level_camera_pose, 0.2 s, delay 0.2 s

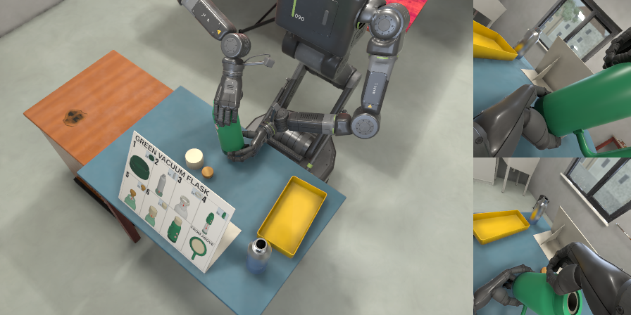R 9 948 717, 0 100 -4, -19 -4 -98, 0, tips 19 46 118, 21 57 123, 4 63 124, -12 83 122, -27 86 110. L 0 1112 719, -100 4 -8, -8 5 100, 72, tips 5 -5 123, 25 -91 126, 7 -93 125, -10 -42 56, -22 -42 51. Base. Camera 1926, 2 86 51, 100 -2 0
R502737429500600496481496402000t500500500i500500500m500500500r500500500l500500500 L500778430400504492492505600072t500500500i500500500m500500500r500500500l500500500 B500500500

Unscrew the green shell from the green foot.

R502738431502600497528496404056t495462506i500524502m500520501l500499499 L500777429400503504504503600057t524455492i496519500m497521498
